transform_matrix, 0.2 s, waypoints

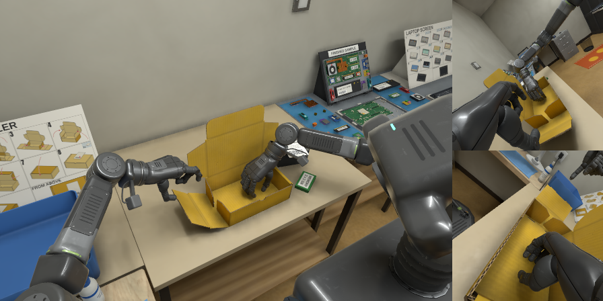R 520 -126 798, 0 -3 -100, -3 100 -3, 26, tips 15 26 124, 21 67 125, 4 67 125, -12 67 121, -28 69 109. L 508 132 953, 1 -42 -91, -2 91 -42, 44, tips 16 -8 117, 15 -89 119, 6 -44 87, -10 -39 72, -21 -38 63. Base. Camera -29 321 1566, 66 -38 -65, -48 -88 2
right matrix: -1.000 -0.028 0.002 0.520 -0.028 0.999 -0.026 -0.126 -0.002 -0.026 -1.000 0.798; gripper: 0.026; thumb: 0.015 0.026 0.124; index: 0.021 0.067 0.125; middle: 0.004 0.067 0.125; ring: -0.012 0.067 0.121; little: -0.028 0.069 0.109
left matrix: -1.000 -0.024 0.007 0.508 -0.025 0.905 -0.424 0.132 0.004 -0.424 -0.906 0.953; gripper: 0.044; thumb: 0.016 -0.008 0.117; index: 0.015 -0.089 0.119; middle: 0.006 -0.044 0.087; ring: -0.010 -0.039 0.072; little: -0.021 -0.038 0.063
base: 0.000 0.000 0.000

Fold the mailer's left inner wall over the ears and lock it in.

right matrix: -1.000 -0.026 -0.002 0.519 -0.026 0.998 -0.051 -0.128 0.003 -0.051 -0.999 0.783; gripper: 0.035; index: 0.021 0.083 0.127; middle: 0.004 0.068 0.125
left matrix: -1.000 -0.025 0.006 0.509 -0.025 0.905 -0.424 0.132 0.005 -0.424 -0.906 0.952; gripper: 0.091; thumb: 0.012 0.011 0.123; index: 0.019 -0.104 0.124; middle: 0.004 -0.103 0.125; ring: -0.014 -0.091 0.124; little: -0.026 -0.079 0.110
base: 0.000 0.000 -0.001
